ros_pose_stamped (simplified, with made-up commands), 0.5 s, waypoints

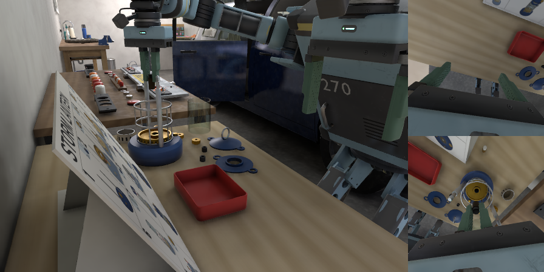R 575 -249 224, 0 0 -100, 66 -75 0, 16. L 476 242 238, 0 0 -100, 0 -100 0, 110. Base. Camera 810 469 349, -44 -82 -36, -88 48 0
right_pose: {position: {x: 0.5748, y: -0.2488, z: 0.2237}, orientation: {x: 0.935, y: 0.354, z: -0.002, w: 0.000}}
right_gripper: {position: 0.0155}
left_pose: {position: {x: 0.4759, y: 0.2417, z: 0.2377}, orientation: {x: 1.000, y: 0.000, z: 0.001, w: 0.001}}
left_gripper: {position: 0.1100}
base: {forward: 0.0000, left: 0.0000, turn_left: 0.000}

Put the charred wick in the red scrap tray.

right_pose: {position: {x: 0.5662, y: -0.1705, z: 0.3023}, orientation: {x: 0.935, y: 0.355, z: -0.002, w: 0.001}}
right_gripper: {position: 0.0000}
left_pose: {position: {x: 0.4760, y: 0.2416, z: 0.2382}, orientation: {x: 1.000, y: 0.000, z: 0.001, w: 0.001}}
